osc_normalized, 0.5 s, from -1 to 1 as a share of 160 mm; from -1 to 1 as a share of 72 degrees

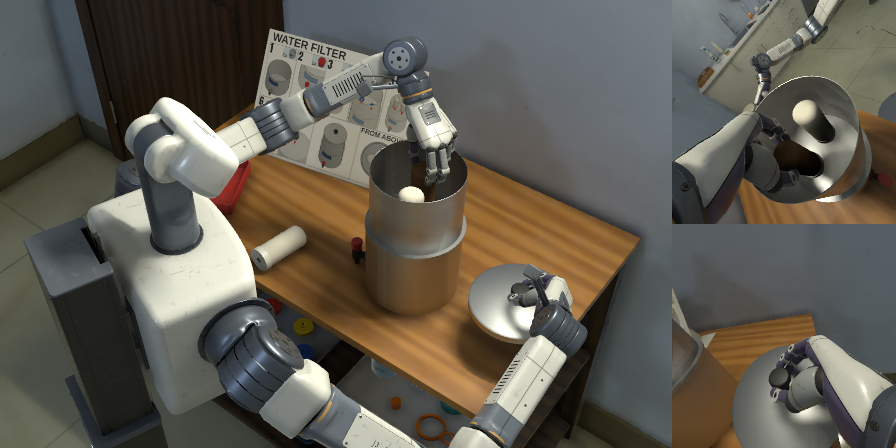R 637 -165 133, -9 76 -64, 99 12 0, 27, tips 15 25 124, 24 68 125, 6 66 125, -10 43 56, -22 41 51. L 582 91 280, 0 0 -100, 3 100 0, 44, tips 14 -17 124, 24 -75 126, 6 -76 126, -10 -40 65, -21 -39 59. Camera -209 -939 1370, 36 63 -69, 86 -51 -2

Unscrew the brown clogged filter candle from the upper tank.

[0.000, 0.000, 0.000, 0.000, 0.000, 0.000, 0.76, 0.000, 0.000, 0.000, 0.000, 0.000, 0.000, 0.000, 0.000, 0.000, 0.000, 0.000, 0.000, 0.000, 0.000, 0.000, 0.004, 0.002, 0.006, 0.004, -0.005, 0.644, 0.42, 0.007, -0.032, -0.005, -0.001, 0.021, -0.010, 0.001, 0.021, -0.006, 0.001, 0.001, -0.024, 0.005, -0.007, -0.015]
